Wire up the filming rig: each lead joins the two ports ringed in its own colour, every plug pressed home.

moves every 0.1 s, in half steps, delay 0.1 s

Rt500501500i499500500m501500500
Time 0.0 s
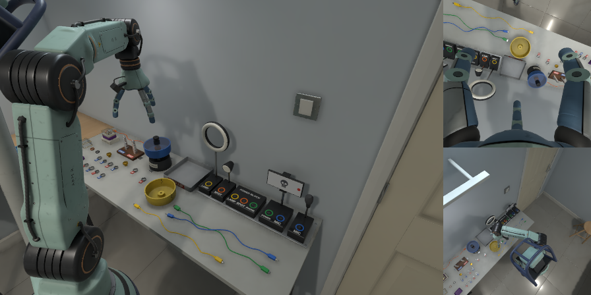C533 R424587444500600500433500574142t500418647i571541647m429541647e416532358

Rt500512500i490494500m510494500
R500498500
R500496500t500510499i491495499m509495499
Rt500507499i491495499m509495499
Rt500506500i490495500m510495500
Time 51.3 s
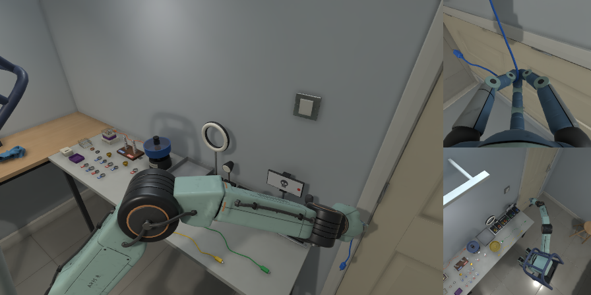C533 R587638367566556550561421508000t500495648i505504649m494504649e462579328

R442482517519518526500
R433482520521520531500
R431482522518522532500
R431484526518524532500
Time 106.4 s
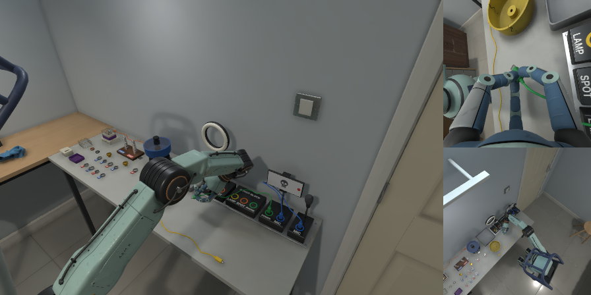C533 R474677436437577512577560521006t500495644i513503645m486503645e457599369

R566482487536490454500
R562484489532488453500i478495487m522495487
R560486489528484451500t500503498
R558486489526482449500
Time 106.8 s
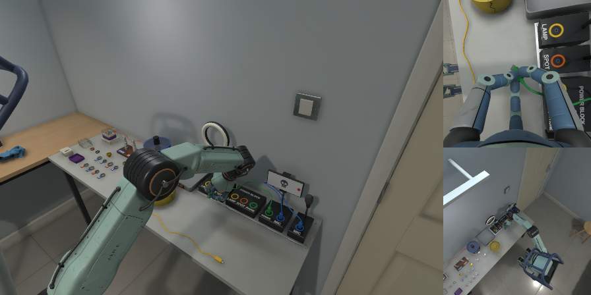C533 R487675434461588527588528537006t500495644i513503645m486503645e453589362

R558486489522480448500t500503499
R558486489518478448500
R558488489514478447500t500503499i477495487
R560488489512478447500m523495487
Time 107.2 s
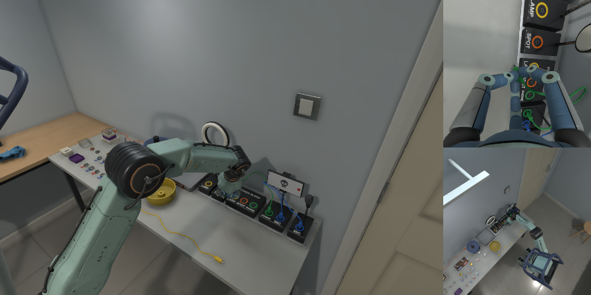C533 R500672432491592538584487553006t500495644i513503645m486503645e448580355

R564488489510478447500
R571494492504478446500
R577502495502480448500
R572520504499482460500i477496486m523496487
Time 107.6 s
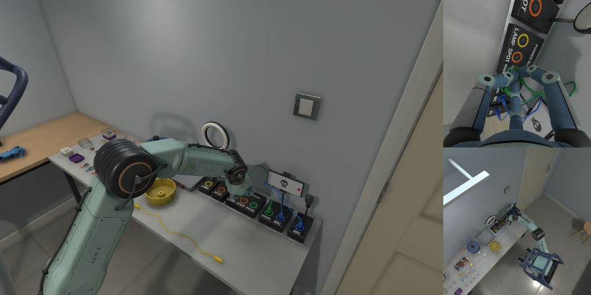C533 R518670430523586545558451565006t500495644i513503645m486503645e445576351

R561538513497488471500
R540542519
R518532516500500496500
R505518509
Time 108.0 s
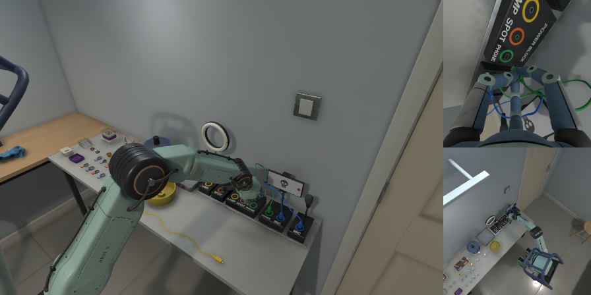C533 R527677432531584545548445569006t500495644i513503645m486503645e449581354

Ri476496486m523496486
hold
hold
R496512498t500502499m524496486
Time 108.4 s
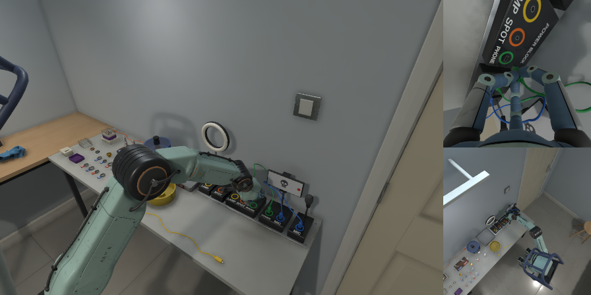C533 R528678433532583545547445569006t500495644i513504645m486503644e451582356

R494522495
R494524495
R496520498i476496485
R498516500
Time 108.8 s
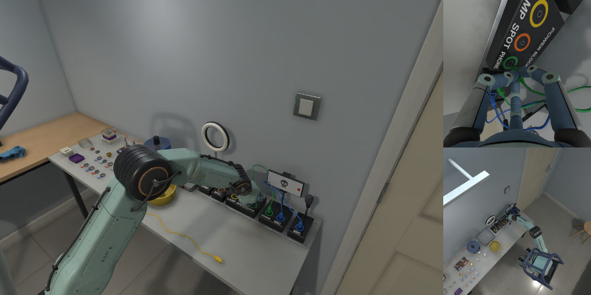C533 R527683432531583545548445569006t500495644i513504645m486504644e451583356

R500510500
R500510500
R500510500
R500512500
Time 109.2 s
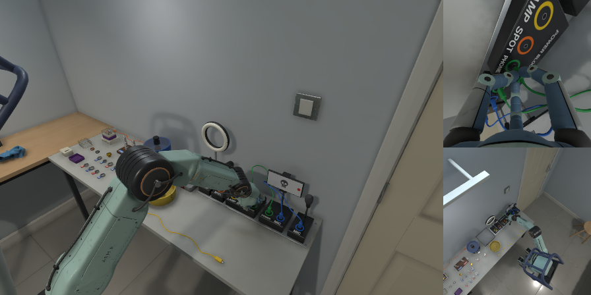C533 R527685432532583545547445569006t500495644i513504645m486504644e452584357

R500512500498500502500
R500512502493500505500
R500510504487498511500t500501500
R502510504480498514500
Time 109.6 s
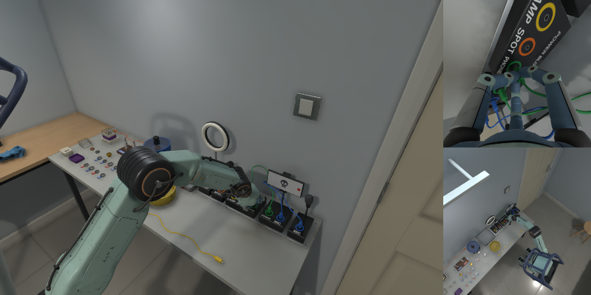C533 R527686432529586542549449571005t500496643i513504644m486504644e453586358

R502510504476500517500m524495486
R502512504474502519500
R504512502474500517500
R504510502478500516500
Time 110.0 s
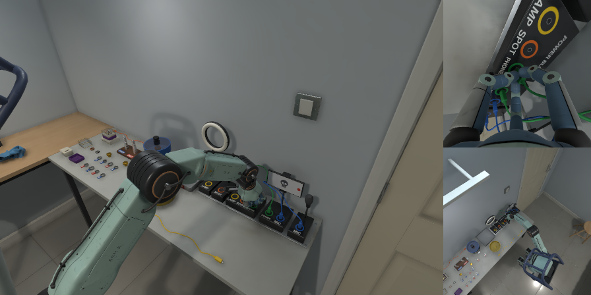C533 R527686433519594528554467578005t500496644i513504644m486504644e456590361

R502508500483500512500
R500508500489500507500
hold
R500506500498500502500
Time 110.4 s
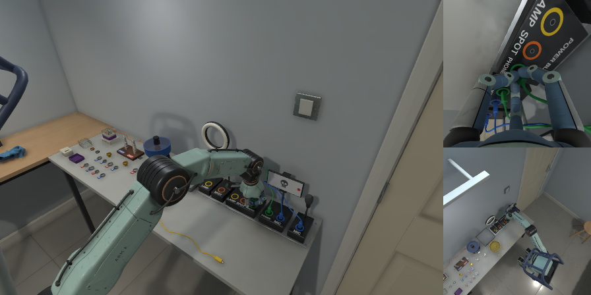C533 R527687432512598518555478580005t500496644i513503644m486504644e459597365

hold
hold
R500508498
R500510498
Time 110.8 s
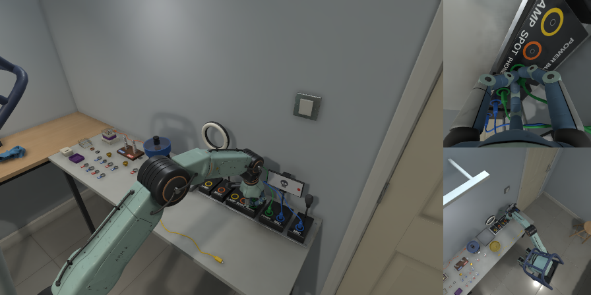C533 R527687432512598518555479581005t500496644i513503644m486504644e459597365

R500512498
R500516500
R502518500i476497487
R500520500
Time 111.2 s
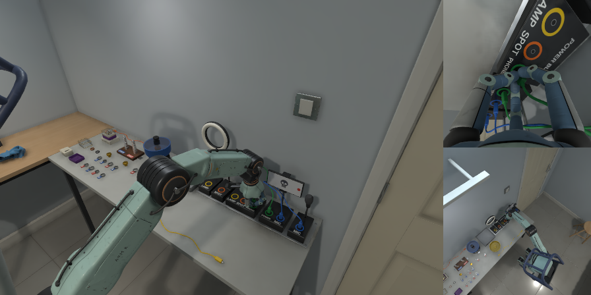C533 R527687432512598518555478580005t500496644i513503643m487503643e459597365

R500520500
hold
R502504500
R502498500t500501499i483495491m516494491
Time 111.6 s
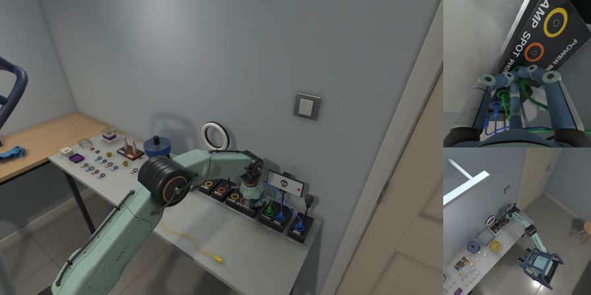C533 R527688432512598518555479581005t500495644i513503643m486502643e459597365

R502496500t500501500i493499498m507499498
R500494500t500499500i500501500m499501500
R500492500t500497500i502502500m498502500
R500492500502500498500t500495500i503503500m497503500
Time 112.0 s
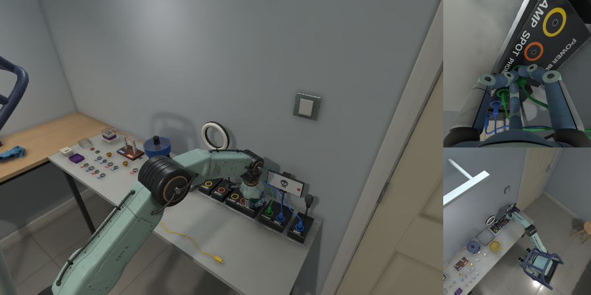C533 R527687432512598517555479581009t500494644i515503644m484503644e459597365

R500488500511500491500t500486501i508508501m492508501
R498486500522500486500t500486502i508509502m492510502
R496486498526500483500i504506502m497506502
R498488498526500481500t500495501i499502501m502502501
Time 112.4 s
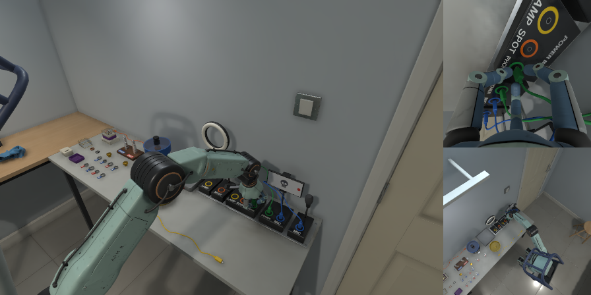C533 R527685433519594528553467578030t500480646i522510646m478511645e457592362

R500488500526500481500m503500501
R500488498526500483500
R500492498515500490500
R500498498504500496500
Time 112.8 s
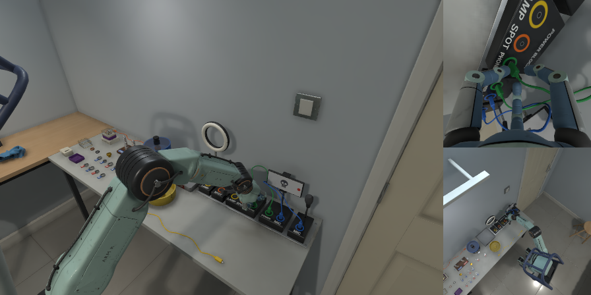C533 R527682433531584545548446569030t500477646i520511646m480511646e452584357

hold
hold
R500500504491500507500
R501500506482500514500t500505498i494497497m507496497
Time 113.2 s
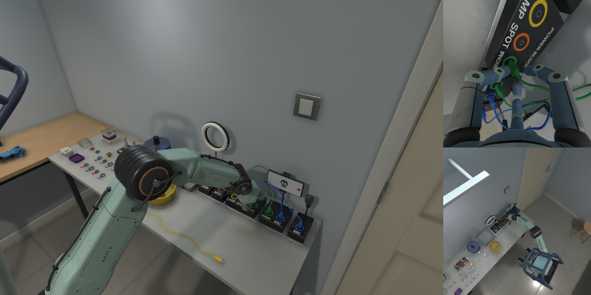C533 R527682433531584545548446569029t500477646i520511646m480511646e451583356

R503500506476502515500t500502500i498499500m502499500
R504500504476502515500t500506498i492495497m508495497
R504500504476500517500t500499502i501501502m498501502
R506500505476500517500t500505498i494497497m507496497
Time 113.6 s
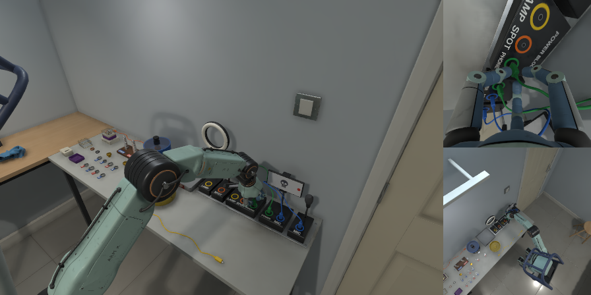C533 R527682434520593529554464577018t500482645i515508644m486508645e454589360

R504502504478500514500t500497501i504502502m496502502
R502502504483500512500
R502500502489500507500m495503502
hold
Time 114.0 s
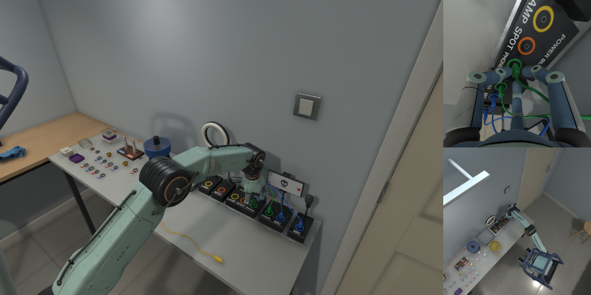C533 R528682434510598515556482581023t500480646i517509646m483509646e460598366

R500500500
Rt500504500i496498500m504498500
hold
Rt500504500i496498500m504498500
Rt500504500i496498500m504498500
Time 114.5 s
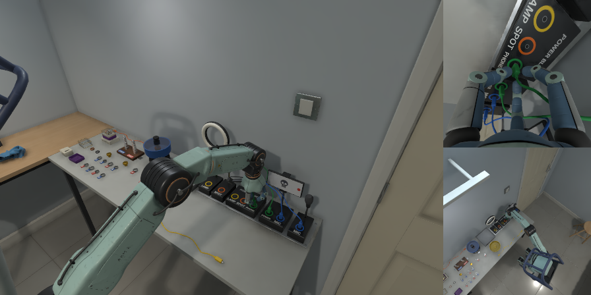C533 R528682434510598514556483581020t500482646i516509647m484509647e460600367

Rt500504500i496498500m504498500
Rt500504500i496498500m504497500
Rt500504500i496498500m505497500
Rt500504501i498499500m500500499
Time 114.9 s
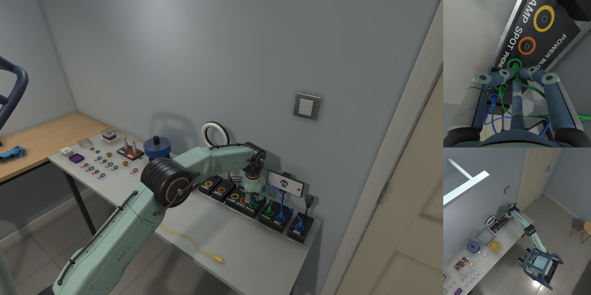C533 R528682434510598514556483581011t500487646i512507647m488507647e460600367

Rt500504498i494496497m507496496
Rt500506497i491495495m509494495
Rt500505497
Rt500505498i491495495m509495496
